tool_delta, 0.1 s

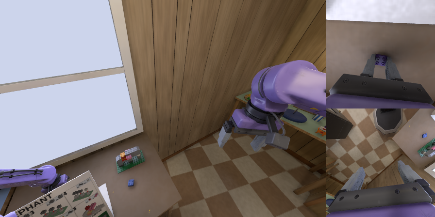R 242 305 207, 0 100 0, -99 0 13, 94. L -576 781 211, 0 100 0, -89 0 -45, 31. Base. Camera 794, 0 61 79, 100 0 0

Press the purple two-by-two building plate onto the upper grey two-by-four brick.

R500500500 L500500497500500500488 B500500500
